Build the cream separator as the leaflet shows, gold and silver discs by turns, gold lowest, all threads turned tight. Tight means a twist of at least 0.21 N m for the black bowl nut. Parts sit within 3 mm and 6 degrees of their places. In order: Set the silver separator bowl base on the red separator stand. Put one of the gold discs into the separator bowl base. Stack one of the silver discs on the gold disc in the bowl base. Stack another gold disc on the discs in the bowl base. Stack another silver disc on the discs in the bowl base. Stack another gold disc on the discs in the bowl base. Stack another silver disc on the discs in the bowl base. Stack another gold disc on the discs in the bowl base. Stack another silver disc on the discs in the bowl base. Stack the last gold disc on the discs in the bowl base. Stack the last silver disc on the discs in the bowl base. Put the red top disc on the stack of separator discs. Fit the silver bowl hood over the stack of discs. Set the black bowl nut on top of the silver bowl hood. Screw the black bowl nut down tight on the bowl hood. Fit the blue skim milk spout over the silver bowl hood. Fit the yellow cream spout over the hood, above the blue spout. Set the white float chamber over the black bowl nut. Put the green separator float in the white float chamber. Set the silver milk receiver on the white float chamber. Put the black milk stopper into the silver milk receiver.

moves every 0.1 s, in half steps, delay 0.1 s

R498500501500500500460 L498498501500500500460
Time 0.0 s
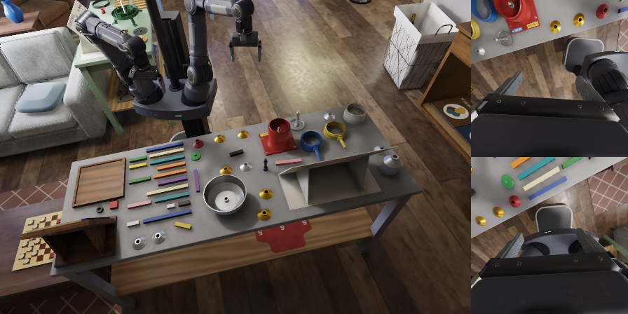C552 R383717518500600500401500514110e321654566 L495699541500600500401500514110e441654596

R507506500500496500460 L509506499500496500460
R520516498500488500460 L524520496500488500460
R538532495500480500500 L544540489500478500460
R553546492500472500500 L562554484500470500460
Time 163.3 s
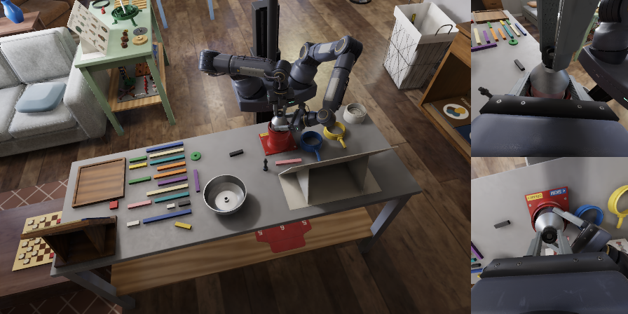C552 R531741493500600500600500501030e457681520 L530755494417542536540500592075e607688533

R500502503500614500500
R498502501500612500500
R500502503500612500500
R500502503500614500500e515478519
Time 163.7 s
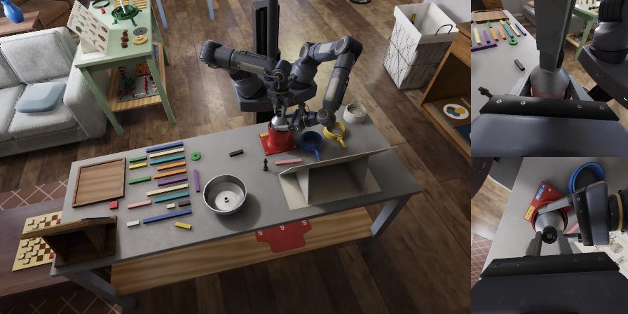C552 R531741493500600500570500428030e460675525 L530755494417542536540500592075e606688533

R500502503500612500500
R498502501500612500500
R500502503500612500500
R500500503500612500500e514486512
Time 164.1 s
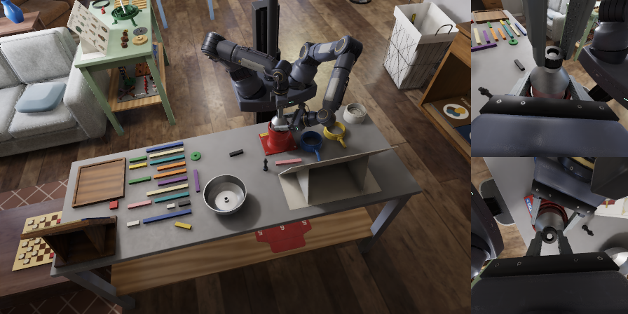C552 R531741493500600500494500400030e463669530 L530755494417542536540500592075e606688533

R500500503500614500500
R500500503500612500500
R500500503500614500500
R500500503500612500500
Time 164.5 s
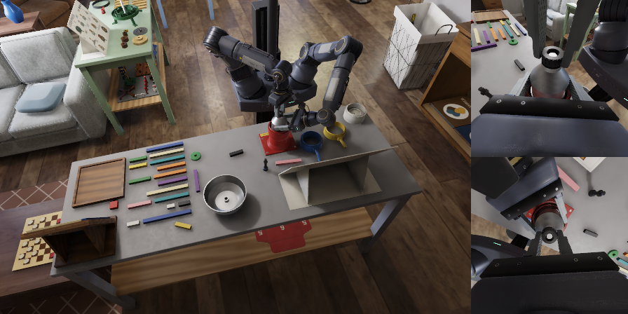C552 R531741493500600500423500436030e466666534 L530755494417542536540500592075e607688533

R500500503500612500500
R500500503500610500500e511492509
R500500503500612500500
R500500503500612500500 L498500501
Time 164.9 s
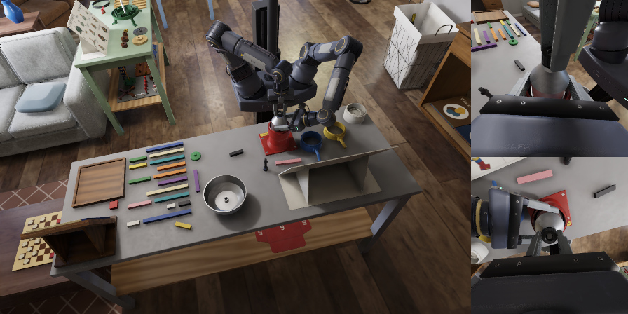C552 R531741493500600500401500512030e469663537 L530755494417542536540500592075e607688533

R500500503500612500500
R500500503500612500500
R500500503500612500500
R500500503500612500500e510496508
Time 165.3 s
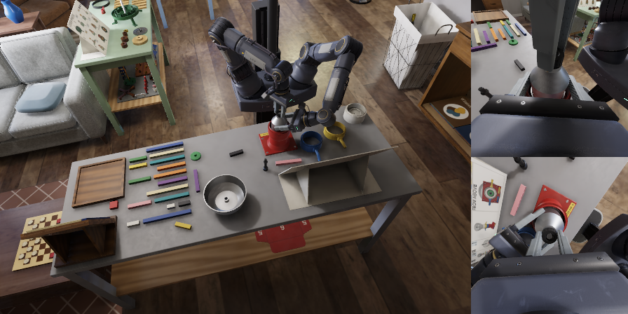C552 R531741493500600500441500581030e472661540 L530755494417542536540500592075e606688533

R500500503500612500500
R501500502500612500500
R501498502500604500500
R501498502500568500500
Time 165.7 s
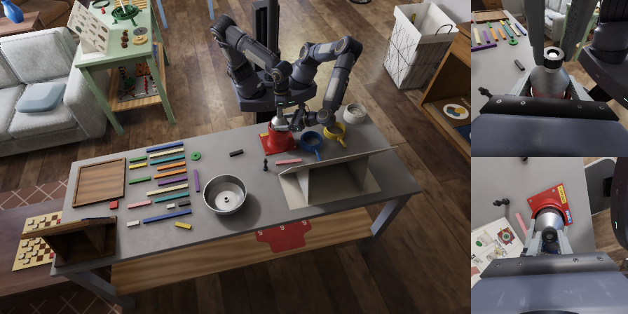C552 R531741493500600500519500598030e474659542 L530755494417542536540500592075e606688533

hold
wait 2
R500498503500500500511
hold
hold
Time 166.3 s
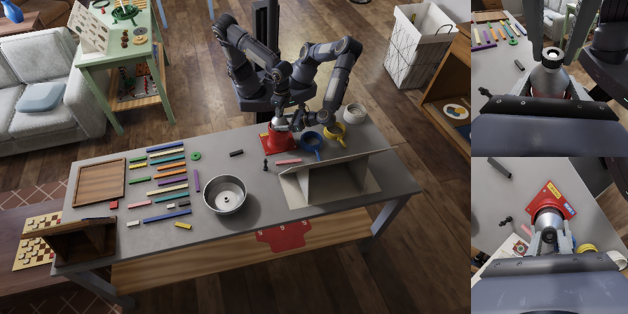C552 R531741493500600500547500588030e476659543 L530755494417542536540500592075e606688533

hold
hold
hold
R501500502500476500500
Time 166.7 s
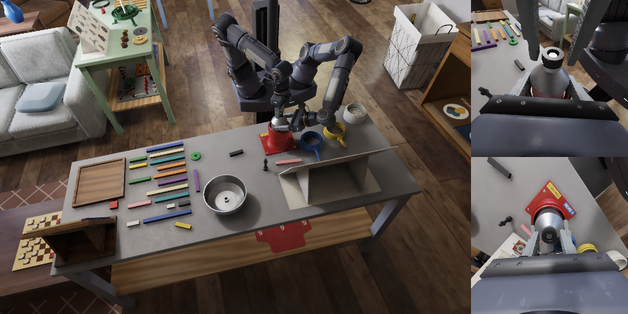C552 R531741493500600500547500588041e476659543 L530755494417542536540500592075e606688533

R501500502500432500500
R498500501500400500500
R498500501500392500500e484510484
R500500503500388500500
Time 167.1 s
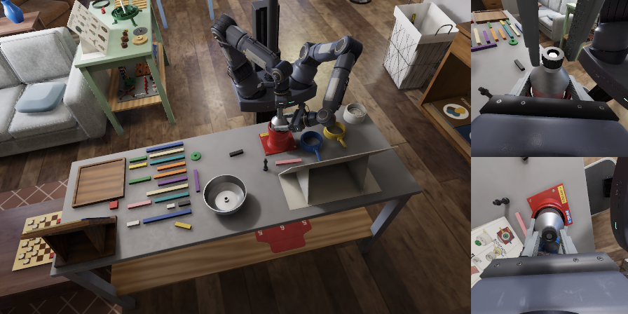C552 R531741493500600500497500600041e475659542 L530755494417542536540500592075e606688533

R500498503500390500500
R500498503500390500500
R498498501500388500500
R498500501500390500500e485512481
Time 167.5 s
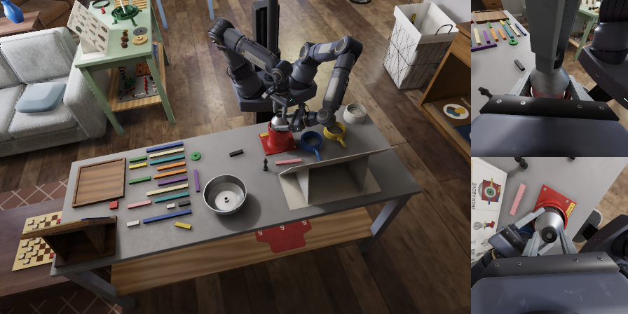C552 R531741493500600500426500567041e472661540 L530755494417542536540500592075e606688533

R500500500500390500500
R500500503500388500500
R500498503500390500500
R500498503500392500500
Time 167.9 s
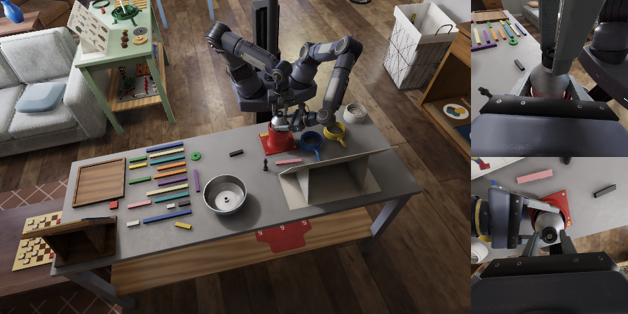C552 R531741493500600500400500492041e469663537 L530755494417542536540500592075e606688533

R501498502500390500500e486518480
R501500502500388500500
R498500501500388500500
R500498503500390500500
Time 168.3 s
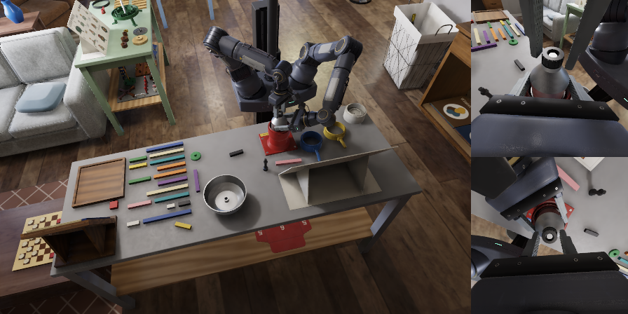C552 R531742493500600500437500422041e466667533 L530755494417542536540500592075e606688533

R500498503498390501500e486520476
R501500502500390500500
R500500500500388500500
R500500503500388500500
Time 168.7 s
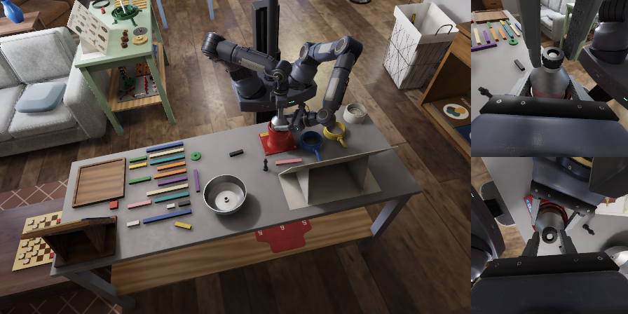C552 R531741493500600500512500401041e463670529 L530755494417542536540500592075e606688533

R500498503500388500500e487526475
R500498503500388500500
R500498500500390500500
R500500503498414501500
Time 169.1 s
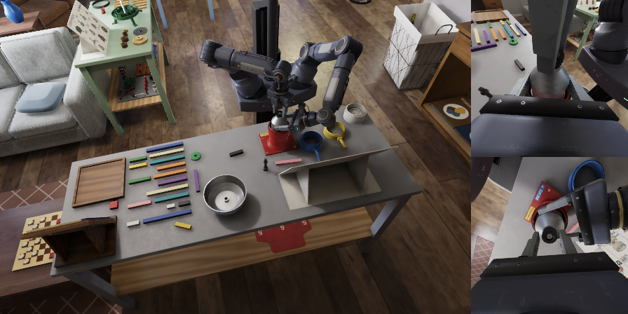C552 R531741493500600500580500440041e460675525 L530755494417542536540500592075e606688533

R500500503500456500500
hold
hold
R501500502500500500460
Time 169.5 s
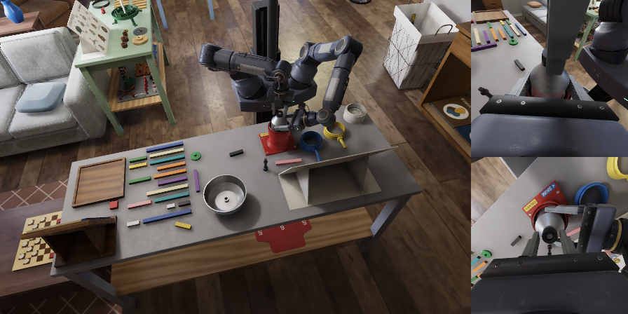C552 R531741493500600500594500467041e459678522 L530755494417542536540500592075e606688533

hold
hold
hold
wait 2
R500498503498510501500e500504497
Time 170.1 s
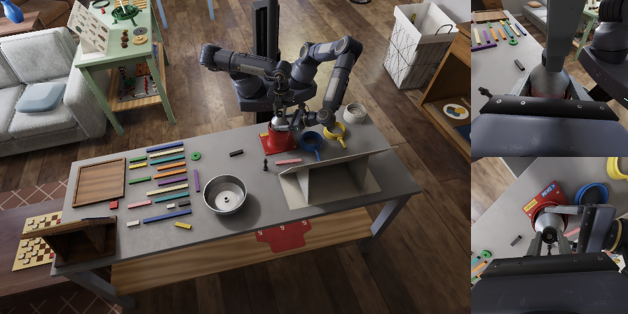C552 R531742493500600500594500467030e459678522 L530755494417542536540500592075e606688533

R500500503498524501500
R500500503500548500500
R500500503500578500500
R500500503500596500500
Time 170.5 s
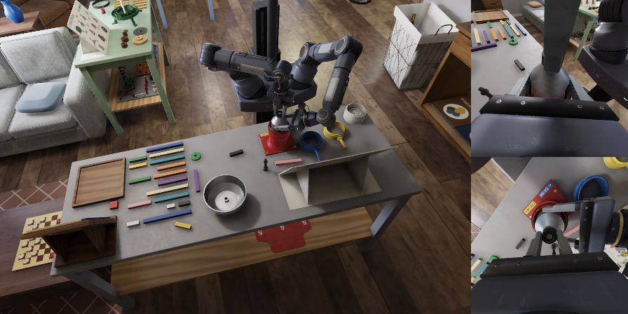C552 R531742493500600500587500450030e459677523 L530755494417542536540500592075e606688533

R500500503500604500500
R500500503500604500500e511482516
R500500503500604500500
R500500503500606500500
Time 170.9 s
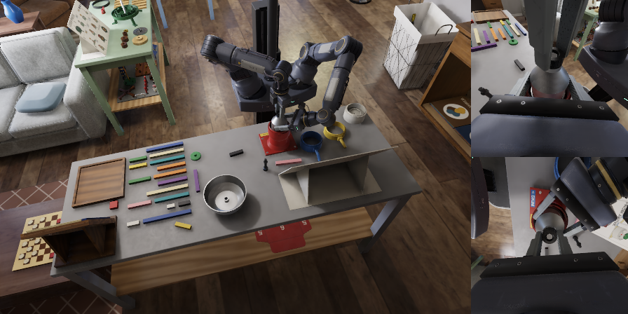C552 R531742493500600500532500405030e462672528 L530755494417542536540500592075e606688533

R500500503500604500500
R500500503500604500500
R500500503500604500500e512488511
R500500503500606500500
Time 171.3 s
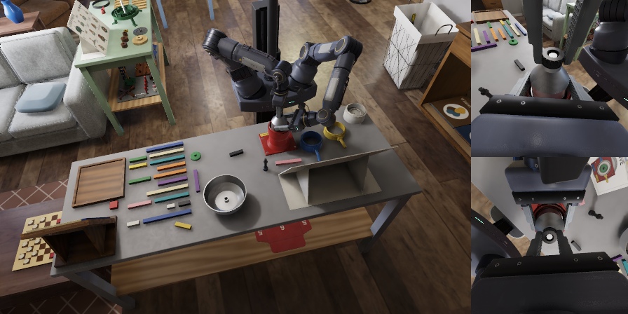C552 R531742493500600500458500409030e465667532 L529755494417542536540500592075e606688533

R500500503500606500500
R500500503500604500500
R500500503500602500500
R500500503500604500500
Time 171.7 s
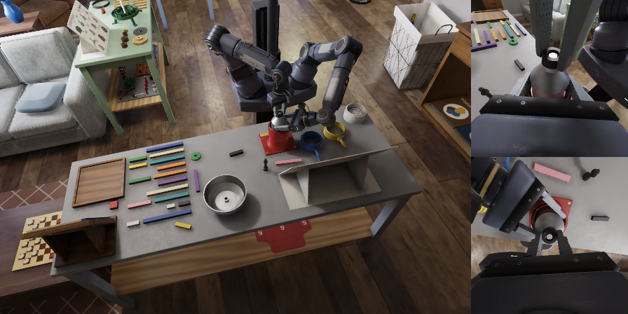C552 R531742493500600500406500465030e467664535 L529755494417542536540500592075e606688533

R500500503500606500500e512494506
R500498503500606500500
R500498503500604500500
R500498500500596500500
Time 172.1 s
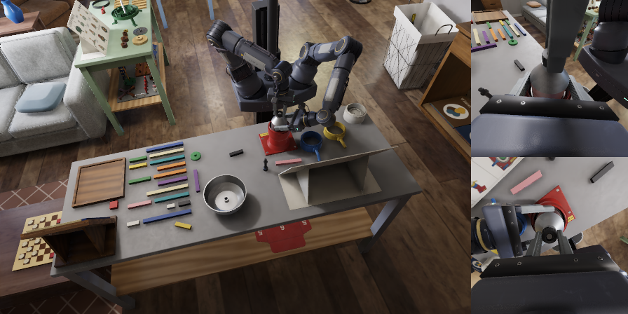C552 R531742493500600500408500538031e470662538 L529755494417542536540500592075e606688533

R498498501500584500500
R498498501500572500500
R500498503498570501500
R501498502498570501500
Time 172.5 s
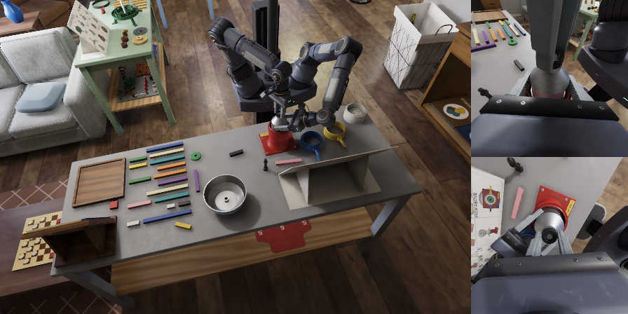C552 R531742493500600500446500584031e472661540 L529755494417542537540500591075e606688533

R501498502500568500500
R501498502500556500500
R500498503500530500500
hold
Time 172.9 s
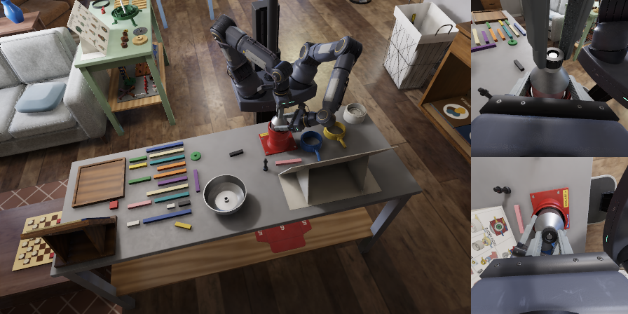C552 R531742493500600500489500599031e474660542 L530755494417542537540500591075e606688533

hold
R500498503500538500500e500502497
R500498503500568500500
R498500501500552500500
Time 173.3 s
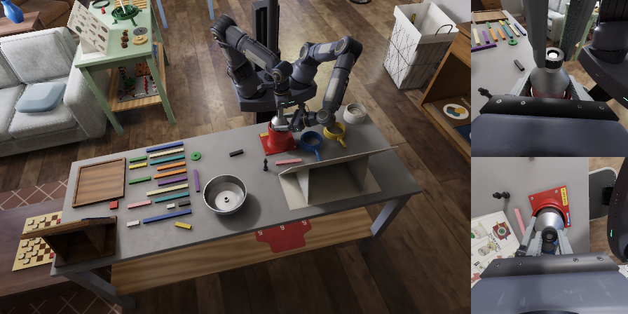C552 R531742493500600500503500600031e474660542 L529755494417542536540500592075e606688533

R500500503500522500500
hold
hold
R501500502500502500511 L500500503500498500520
hold
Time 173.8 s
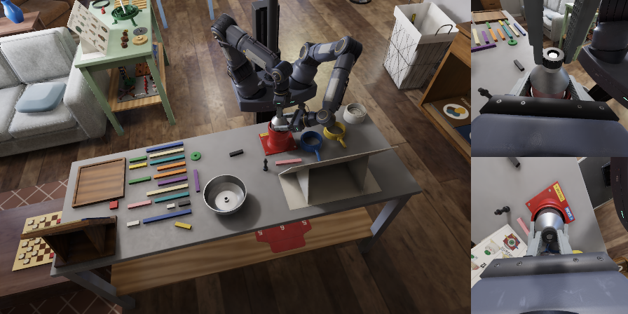C552 R531742493500600500525500597030e475659542 L530755494417542537541500591075e606688533

hold
hold
R500498503
hold
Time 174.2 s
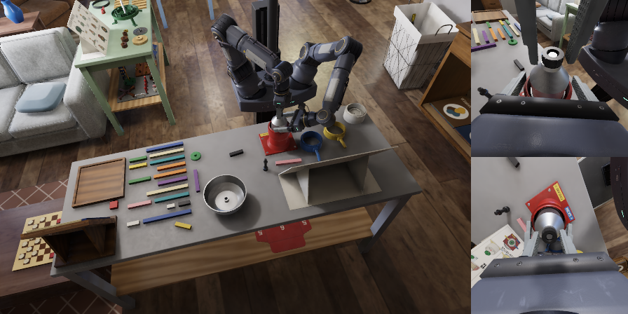C552 R531742493500600500526500597041e475659542 L529755494417542536540500592095e606688533

R500496503 L503496500
R501480502500498500500 L515490494
R506464501500492500540 L535482488499498498500
R513466501500482500540 L559472483499496498500
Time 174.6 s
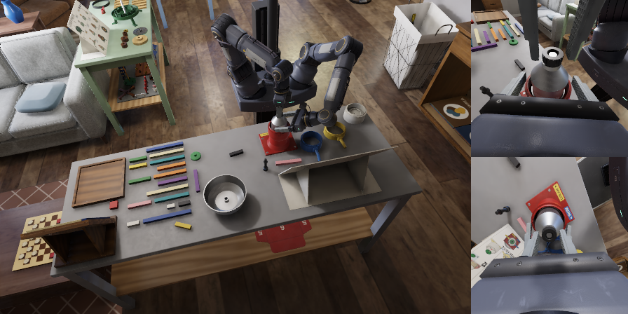C552 R531739493500600500525500597041e475659543 L532754493417542536540500592095e607688533

R522476500500470500540 L579468484499494496500e525482522
R526486499500464500540 L593478496500484490500e529468538
R527490501500462500540 L598488512501476484500
R527494501500462500500 L593498525502472482500
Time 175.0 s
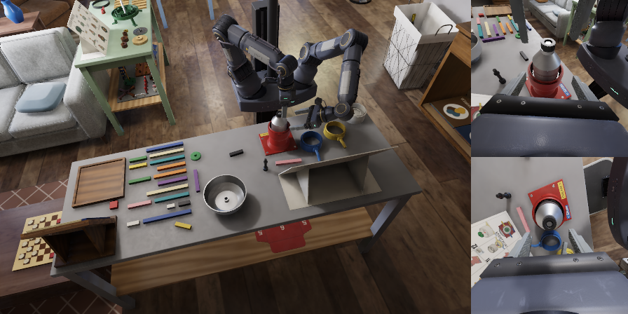C552 R536735493500600500503500600085e476659541 L549749491416547529531498595095e612684539

R529496499499460498500 L589502530502470479500
R527500501500462500500 L582506530502470479500
R526500499500462500500 L583506532500468478500
R524502500500462500500 L582506533500470478500
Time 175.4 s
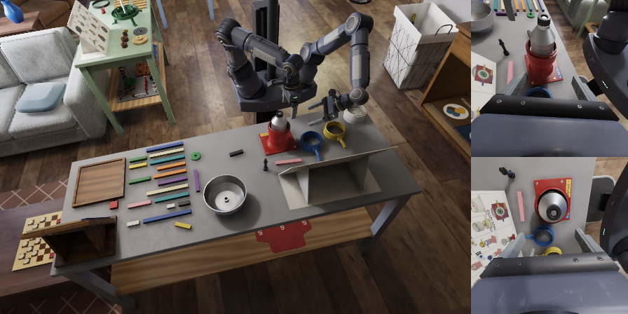C552 R542734492500600500475499597104e479661538 L568750496420559511509494599095e619673554

R524504500499460498500 L583506532502470479500
R523506498499462498500 L583508532502470479500
R520508498500462500500 L582506533501470480500
R522510500500462500500e512514475 L584506534501470480500
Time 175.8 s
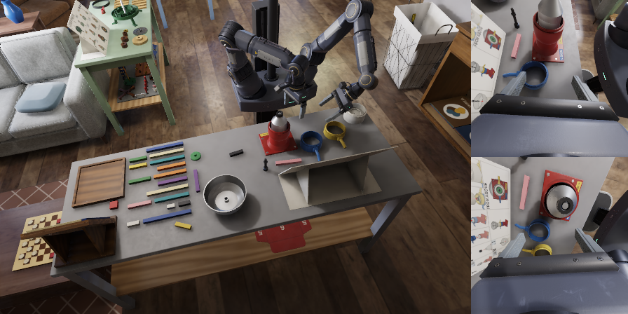C552 R547735492500600500448500585104e482663535 L586752503429570494485494599095e621665568

R520510501500462500500e510514476 L583506532502470479500
R517512500500462500500e511514480 L584506534504470478500
R517514500500462500500e512514482 L586506535505470479500
R519514499499462498500e512514482 L587504537506470481500
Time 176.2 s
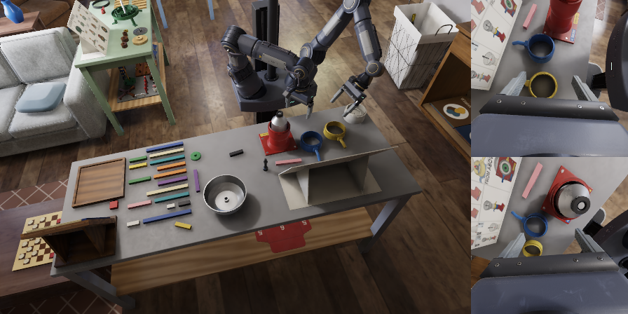C552 R552738491500600500426500567104e484666530 L604753509444580480462496593095e620660581

R518514497499462498500e512512482 L587504537509468482500
R517516500500462500500e512514482 L588504539510468483500
R516516501500462500500e512514482 L585506538512468486500
R516518501500462500500e512516482 L584506537515470487500
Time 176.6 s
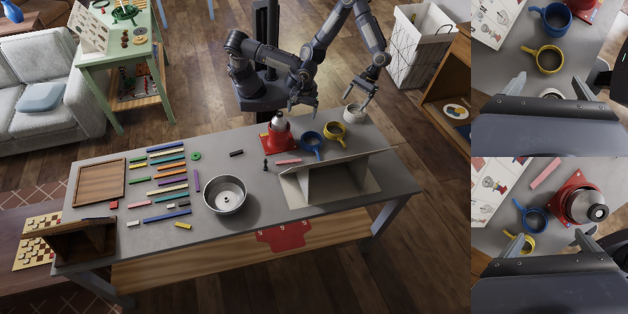C552 R556742491500600500410500544104e487668526 L623754517459588474441497581095e619658589

R516518499500462500500e512516482 L583504539517470486500
R516520499500462500500e512516482 L585504541517470486500
R514520500499462498500e510516483 L583504539516468489500
R514520500499462498500e509518482 L583504539516468489500
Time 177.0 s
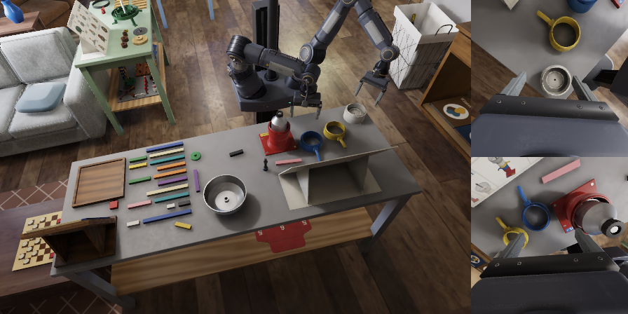C552 R560746490500600500401500517104e489672523 L642756525473594477424494565095e618658592

R513522501500462500500 L585504541518470487500
R513522501500462500500 L585502541518470487500
R513522501500462500500 L582502540516470489500
R514522500500462500500 L581502543516468489500
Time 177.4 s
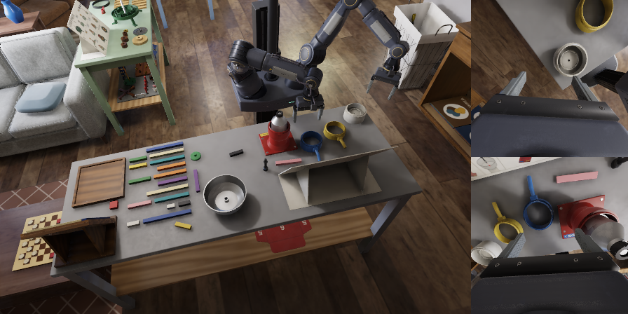C552 R563751490500600500401500489104e491675519 L660757533485598485411494546095e620659590

R514524500500462500500 L583502542518468487500
R514524500500462500500 L579504540518470487500
R514526500500460500500 L572502537514474488500
R513528501499460498500 L556500532510478490500e509512472
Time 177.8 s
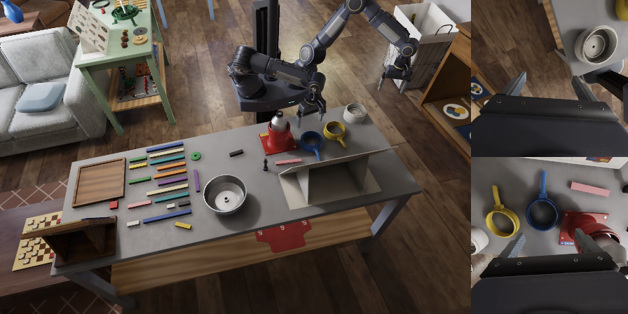C552 R566756490499600500408500462104e494679516 L677758541496600495403497524095e623661585

R513530501499462498500 L540500523508484494500
R512530499500462500500 L518498509505492497500
R514534500500462500500e514530478
R513542501500462500500e514534478
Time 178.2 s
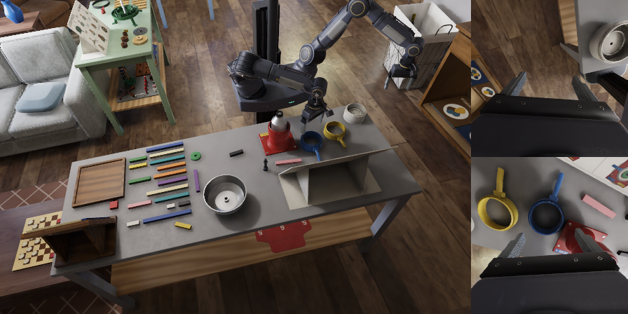C552 R570763489500600500423500437104e497684512 L685758545500600500401500514095e624663580

R510550500500466500500e515534480 L497498502
R507550500500478500500e513530484
R503542500499490498500
R498526501
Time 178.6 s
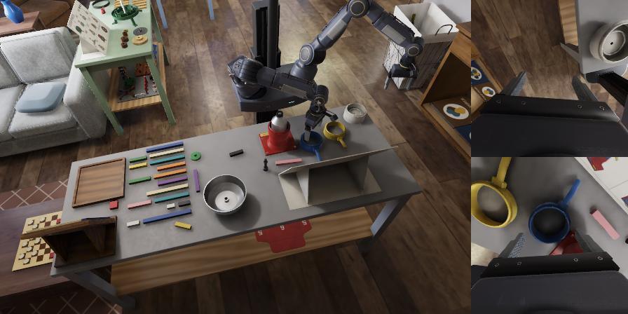C552 R572773489500600500437500422104e500690508 L685758545500600500401500515095e624663580

hold
hold
R498498501
R498500501
R498512501
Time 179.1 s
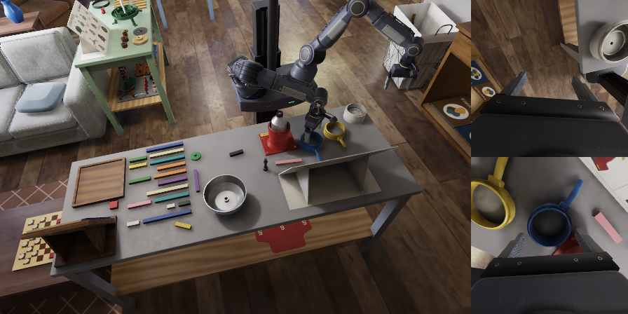C552 R572775489500600500438500422104e500691508 L685758545500600500401500515095e624663580

R498524501
R497530502
R497528502
R498518501
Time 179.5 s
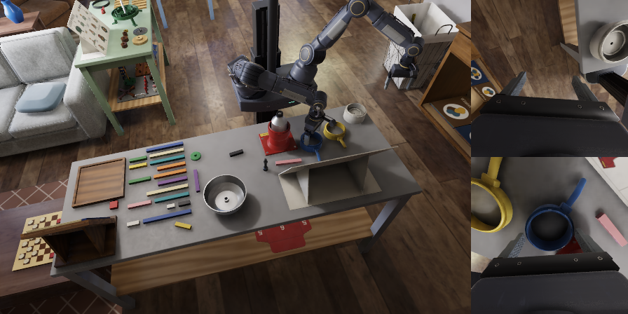C552 R572780489500600500438500422104e501693507 L685758545500600500401500515095e624663580

R498510501
R498504501
hold
R497500500500500500460
R497500500500500500460
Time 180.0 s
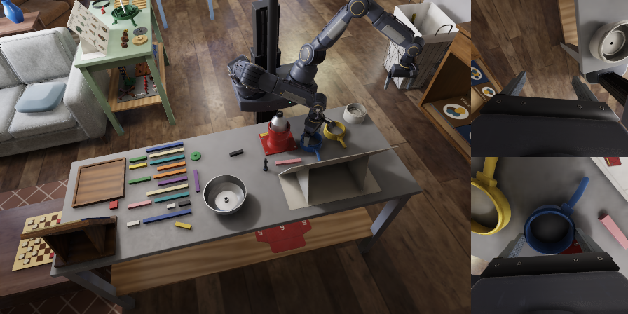C552 R572783489500600500438500422104e501694506 L685758545500600500401500515095e624663580

R498500501500500500460
hold
R497496502500500500490
R497478502500498500490
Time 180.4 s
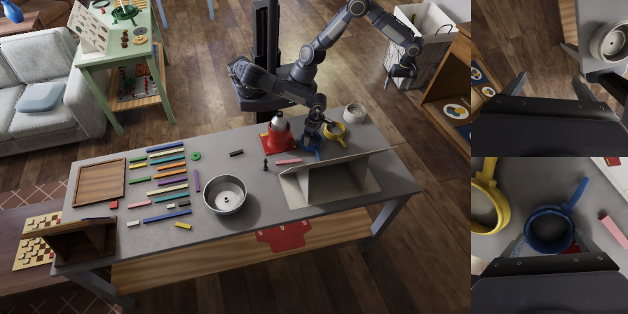C552 R572783489500600500438500422100e501695506 L685758545500600500401500515095e624663580

R497456502500496500490
R494426502500488500500
R488408501500476500500e476470514
R484406501500468500500e472472512
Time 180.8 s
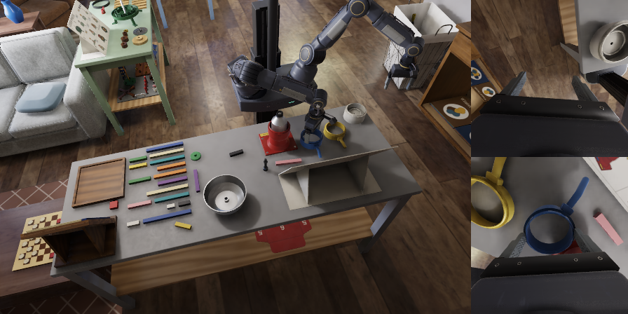C552 R572774489500600500441500419100e500691508 L685758545500600500401500515095e624663580

R482416503500464500500e475476513
R482424503500462500500e479478512
R481428504500462500500e481482511
R481430504500462500500
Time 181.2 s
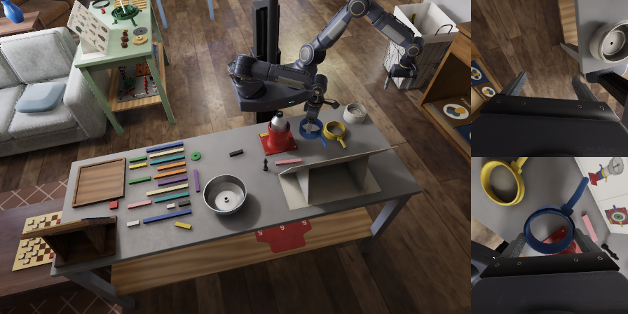C552 R569756489500600500464500407100e494685511 L685758545500600500401500515095e624663580

R481436504500464500500
R481436504500462500500
R480436502498462501500
R478440503500462500500
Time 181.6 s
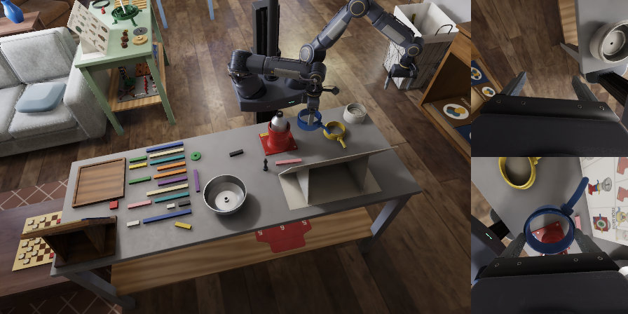C552 R565742490500600500491500400100e490681514 L685758545500600500401500515095e624663580

R473442504500462500500
R469450505500462500500
R466456504500462500500e475494506
R462462505500462500500e471496503
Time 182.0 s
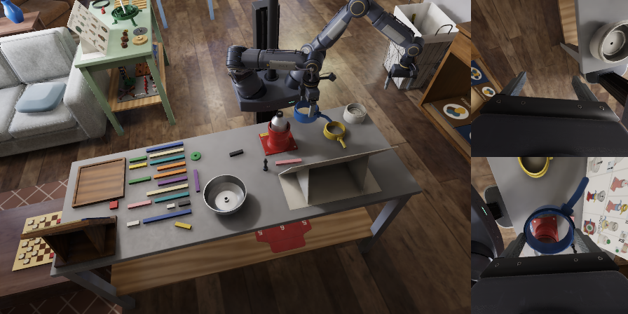C552 R560730490500600500519500402100e486678516 L685758545500600500401500515095e624663580

R456468504500464500500e466494507
R449474507500462500500e458494510
R444482507500462500500
R440490508500462500500
